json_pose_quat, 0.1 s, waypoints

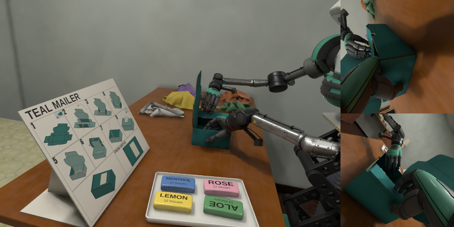R 560 -107 78, 20 47 -86, -18 88 44, 32, tips 14 24 124, 21 72 125, 4 71 125, -13 68 121, -28 70 109. L 536 111 32, 73 2 -68, 5 100 8, 3, tips 15 -38 124, 20 -57 125, 5 -56 125, -13 -54 121, -27 -55 109. Base. Camera 478 1004 434, 23 -92 -32, -96 -26 5
{"right": {"position": [0.560, -0.107, 0.078], "rotation": [0.122, -0.063, 0.962, 0.237], "gripper": 0.032, "thumb": [0.014, 0.024, 0.124], "index": [0.021, 0.072, 0.125], "middle": [0.004, 0.071, 0.125], "ring": [-0.013, 0.068, 0.121], "little": [-0.028, 0.070, 0.109]}, "left": {"position": [0.536, 0.111, 0.032], "rotation": [0.397, 0.039, 0.917, 0.026], "gripper": 0.003, "thumb": [0.015, -0.038, 0.124], "index": [0.020, -0.057, 0.125], "middle": [0.005, -0.056, 0.125], "ring": [-0.013, -0.054, 0.121], "little": [-0.027, -0.055, 0.109]}, "base": [0.000, 0.000, 0.000]}

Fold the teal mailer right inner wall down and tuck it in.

{"right": {"position": [0.559, -0.101, 0.057], "rotation": [0.223, -0.036, 0.974, 0.035], "gripper": 0.039, "thumb": [0.015, 0.019, 0.125], "index": [0.021, 0.073, 0.125], "middle": [0.004, 0.073, 0.125], "ring": [-0.012, 0.073, 0.121], "little": [-0.028, 0.075, 0.109]}, "left": {"position": [0.537, 0.110, 0.031], "rotation": [0.396, 0.037, 0.917, 0.023], "gripper": 0.000, "thumb": [0.013, -0.072, 0.106], "index": [0.020, -0.038, 0.116], "middle": [0.005, -0.045, 0.121], "ring": [-0.012, -0.048, 0.119]}}
